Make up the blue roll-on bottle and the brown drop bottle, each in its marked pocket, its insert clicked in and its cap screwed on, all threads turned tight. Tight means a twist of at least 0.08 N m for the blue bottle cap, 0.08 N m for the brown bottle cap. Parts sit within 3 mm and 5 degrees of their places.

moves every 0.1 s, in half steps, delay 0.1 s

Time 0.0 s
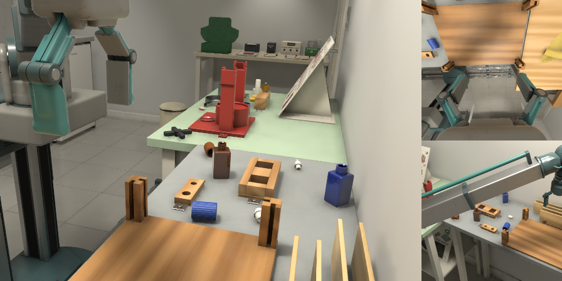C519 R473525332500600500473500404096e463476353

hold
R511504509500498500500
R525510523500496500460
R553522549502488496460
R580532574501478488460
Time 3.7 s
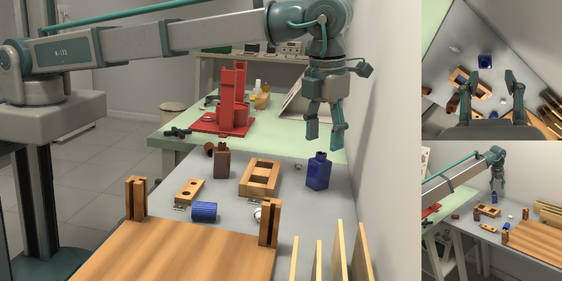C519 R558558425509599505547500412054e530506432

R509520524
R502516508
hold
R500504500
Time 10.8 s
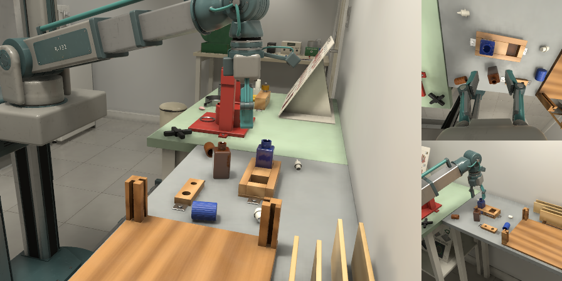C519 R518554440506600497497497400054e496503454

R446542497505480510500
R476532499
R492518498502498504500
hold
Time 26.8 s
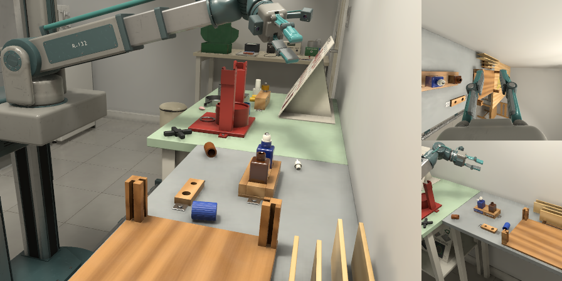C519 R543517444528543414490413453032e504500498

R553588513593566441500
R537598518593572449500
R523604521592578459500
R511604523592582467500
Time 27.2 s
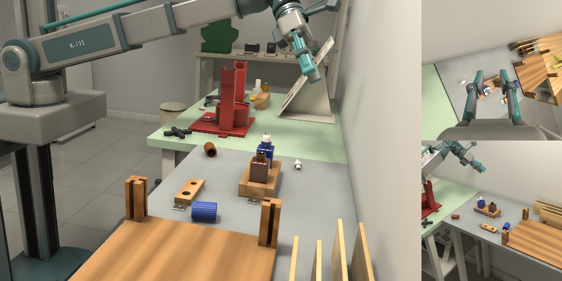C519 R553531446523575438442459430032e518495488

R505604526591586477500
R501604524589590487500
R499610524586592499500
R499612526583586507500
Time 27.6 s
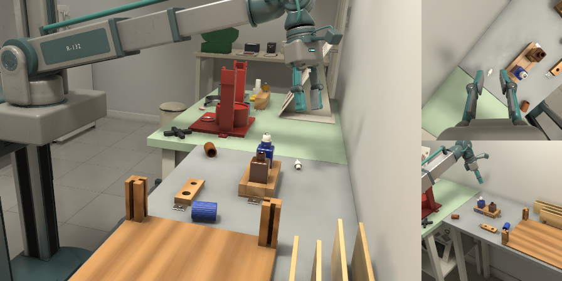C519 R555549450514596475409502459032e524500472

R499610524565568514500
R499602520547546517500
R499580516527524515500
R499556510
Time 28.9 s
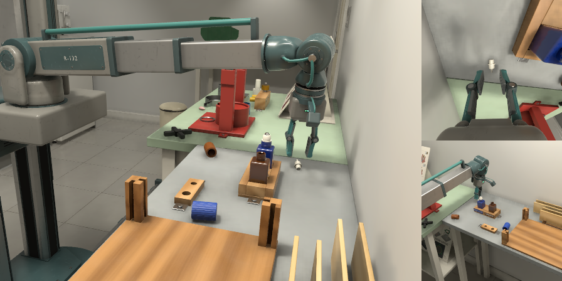C519 R555576456501599517400500506032e532522456

R500526504
R500522504
R500516502
R500512502
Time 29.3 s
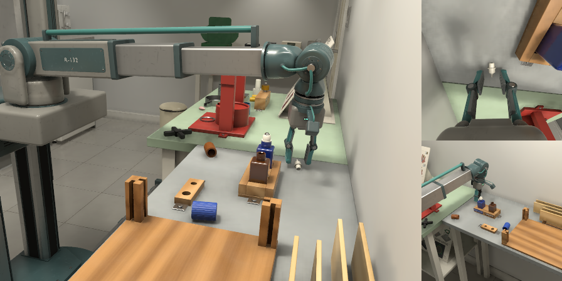C519 R555580456500599517400500506033e532526457

hold
hold
R500500500500500500467
hold
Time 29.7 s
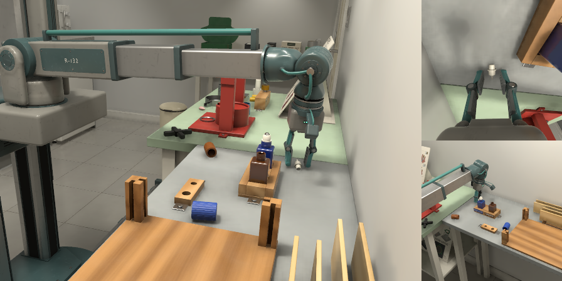C519 R555582457501599517400500506033e532527457

hold
hold
hold
hold
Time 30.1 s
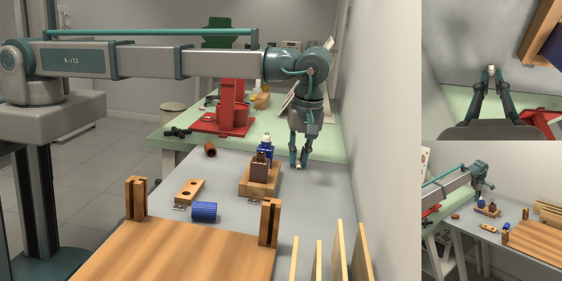C519 R555582457501599517400500506012e532527457

hold
hold
R500478500500502494500
R500454500503508484500
R498422496512524459500
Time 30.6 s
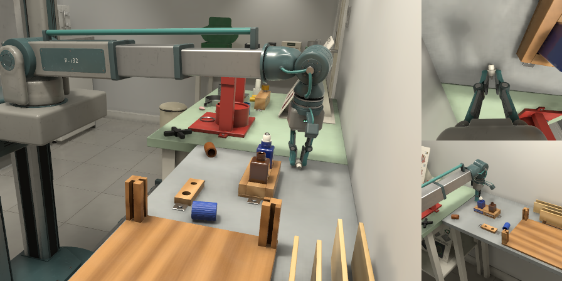C519 R555580457502599517400501506012e532527457

R493402490522542437500
R481396475534558424500
R468402460542568420500
R451424443550576423500
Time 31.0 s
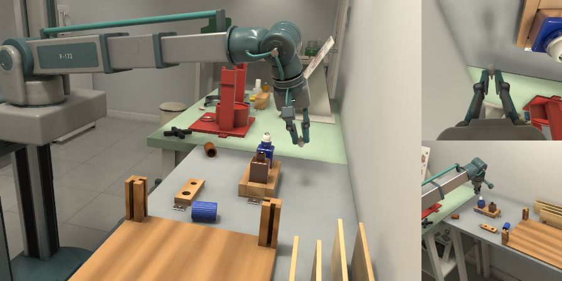C519 R553565454539589524410531532012e514518454

R438444429558580427500
R429462420564584432500
R423476414569586436500
R421482410573586440500
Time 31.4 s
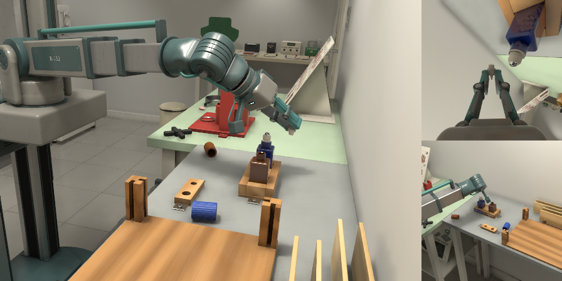C519 R544555443581555520452541578012e482525447

R419488410573582444500
R421498412564570454500
R425508422548556467500
R447518445531536482500
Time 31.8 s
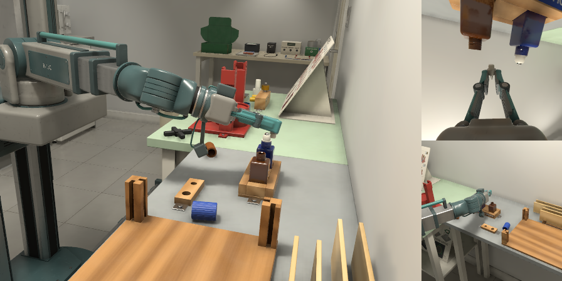C519 R531554428597524496502511599012e459539448

R470524468
R489520489506506500500
R498512496502502502500
hold
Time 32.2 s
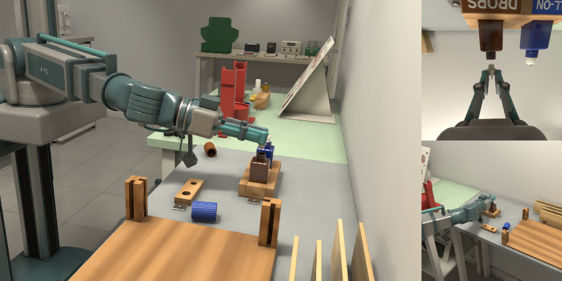C519 R525557422597520487514501599012e453544448

hold
hold
R502504500
R502510502502500498500
R502516502
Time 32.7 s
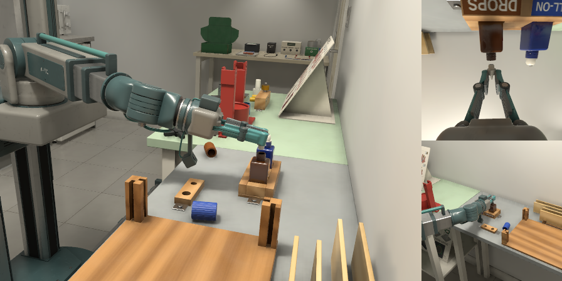C519 R525557422597521486514500599012e453544448

R500518502
R500520500
R500522500
R500522500
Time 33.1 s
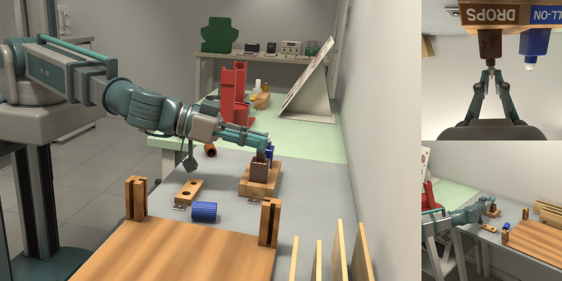C519 R526560423597520486514499599012e453547448

R500520500
R500522500
R502524500
R502522502
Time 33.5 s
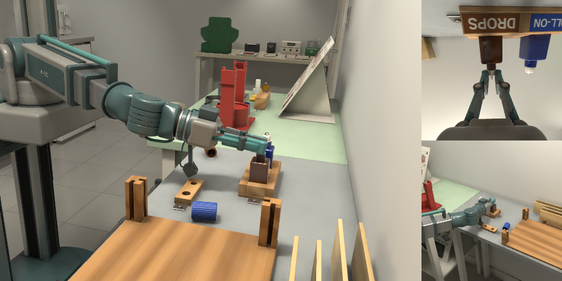C519 R525562422597518486514499599012e453549448

R502522502
hold
R502522500500498506500
hold
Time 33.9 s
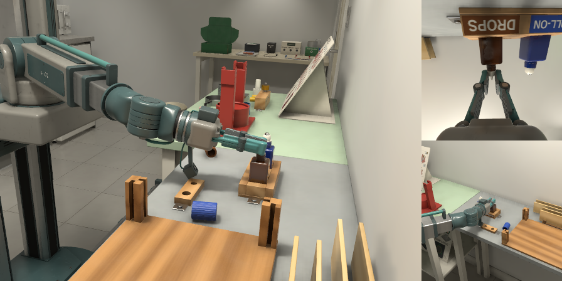C519 R525562422598517486515499599012e453550448

hold
hold
R502512502
R502504502500500506520
R502502502
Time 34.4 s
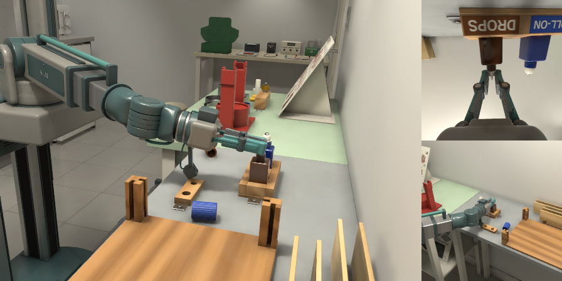C519 R525562422598517486514499599012e453550448

hold
hold
hold
hold
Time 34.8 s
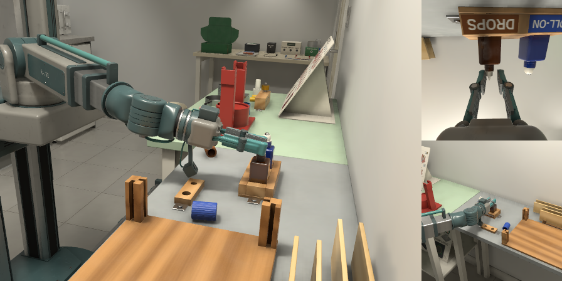C519 R525562423597519486514500599029e453549448

R498498500498498502500
R490486501488496505500
R480476501472490508500
R470470498445476517500
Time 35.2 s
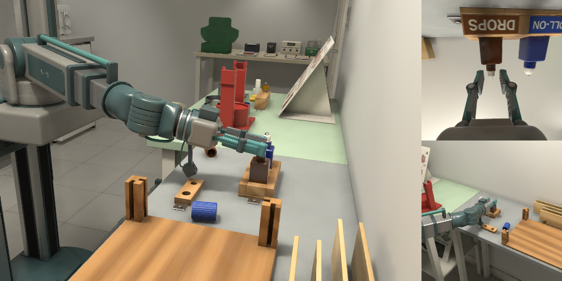C519 R525562423597520487513501599032e453548448

R468472494417464529510
R469482484400452540500
R473490478394446544500
R476500469396440546500
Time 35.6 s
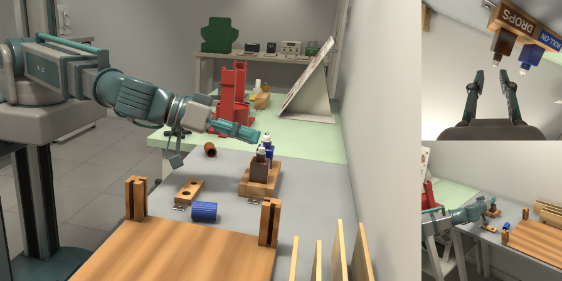C519 R520557422595529494493542591033e449540444

R480506467401436548500
R482510465407432549500
R484512465411428551500
R484516463417422553500
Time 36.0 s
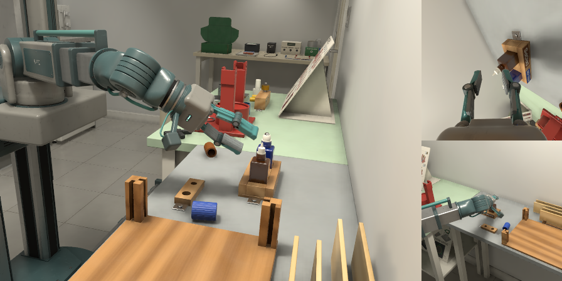C519 R517557416585553502451576543042e453529434

R486518463423418556500
R486518463431414558500
R486518463439412560500
R486518463449410561500
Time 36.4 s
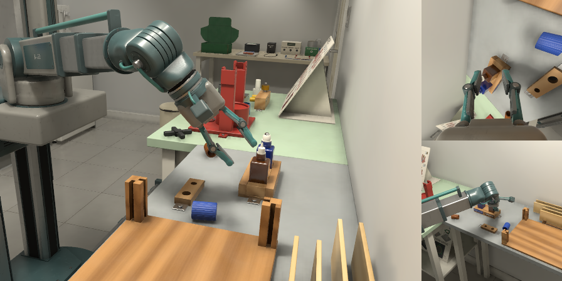C519 R514560410562579506424561478042e463519426

R486518463458408564500
R486520463468406568500
R486518463476406569500
R486520463486408571500
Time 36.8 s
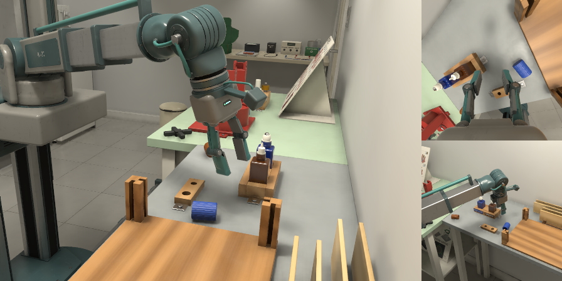C519 R511563404526596505435521427042e480513419

R484520463496414572500
R484526461506428566500
R482532461511446557500
R484534471510468537500
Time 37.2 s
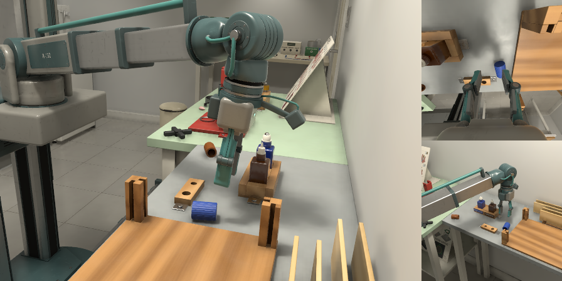C519 R509567397483599502477498403042e500514413

R487532483507484522500
R492522494
hold
hold
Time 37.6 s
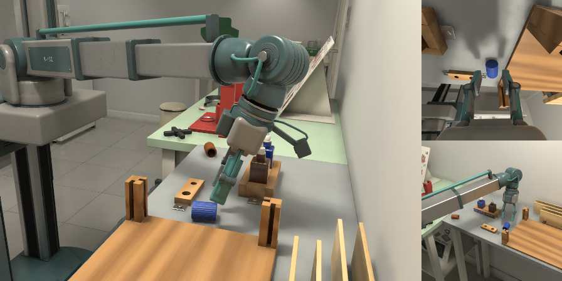C519 R506572393466594503491500400042e507521408

hold
hold
R496514500
R490526501
R486538501498502500500
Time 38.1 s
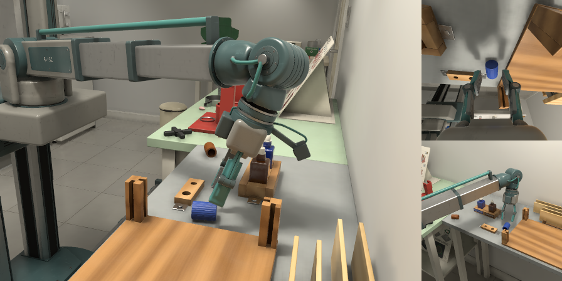C519 R506573393466594503491500400042e507522408

R486540501
R488536501
R490530501
R492522500
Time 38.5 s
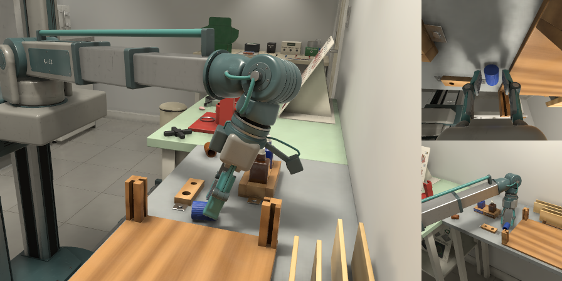C519 R504579394466594503490499400042e505527409

R494514500
hold
hold
R500500500500500498460
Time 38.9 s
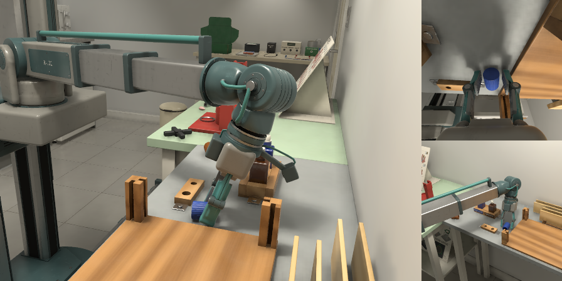C519 R503582394466594503490499400042e504530409

R500500500500500500460
R500500500500500500460
R500500500500500500465
hold
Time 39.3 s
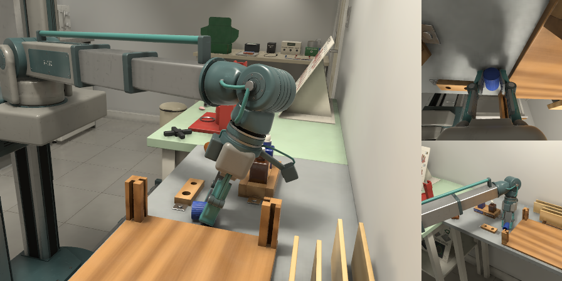C519 R503582394466594503490499400030e504530409

hold
hold
hold
R500480500500498494500
R502454502499496486500
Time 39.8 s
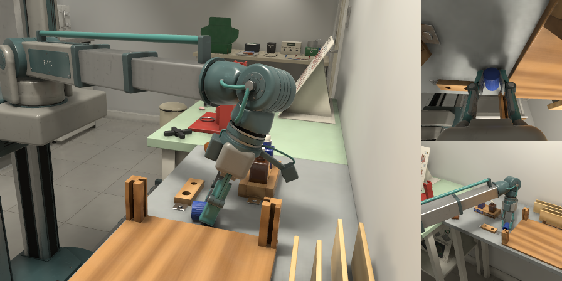C519 R503582394466594503490499400030e504530409

R508420508502488460500
R515396517504480434500
R526388537507472411500
R539394558508468399500
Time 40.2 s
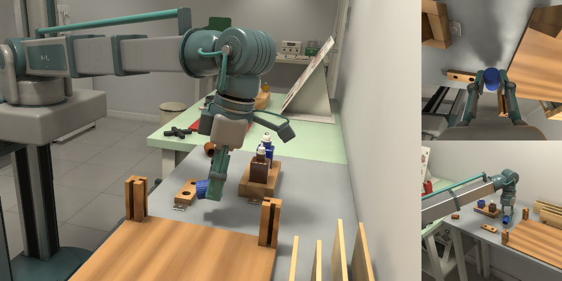C519 R504569395490600503498503400030e495518411

R555412583508466395500
R566428602510466393500
R575442620512470393500
R577448628514474393500
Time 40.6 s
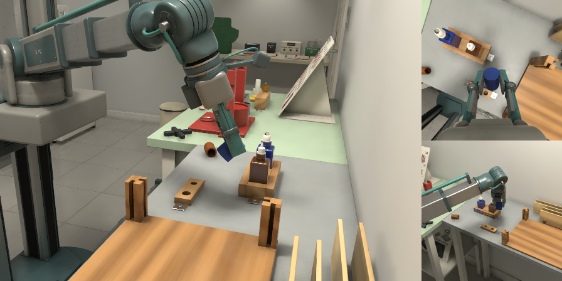C519 R513554409546588512520503402030e473509419

R580454632516484397500
R575462630519490405500
R565484615520496427500
R549508591517496453500
